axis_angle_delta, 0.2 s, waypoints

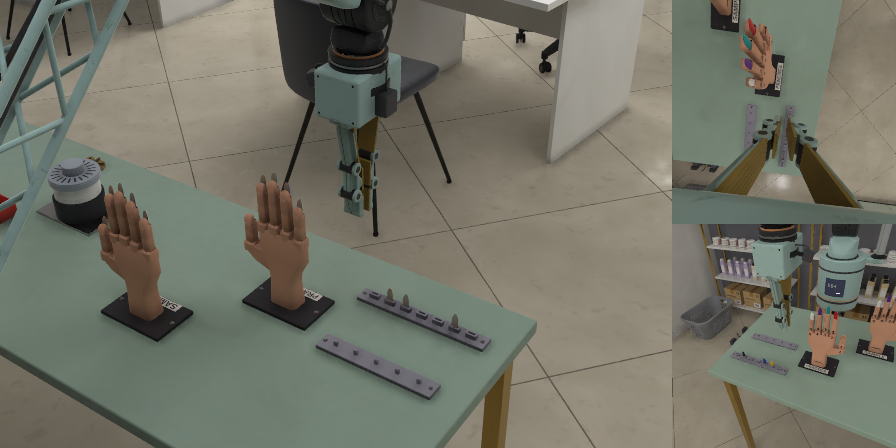R 870 -9 1060, -2 1 -100, 100 0 -2, 13. Camera -165 -738 1869, 66 50 -56, 58 -81 -3

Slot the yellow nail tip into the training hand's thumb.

position: 1.1 -2.4 -4.6; rotation: -0.63 -0.78 0.00 1.0
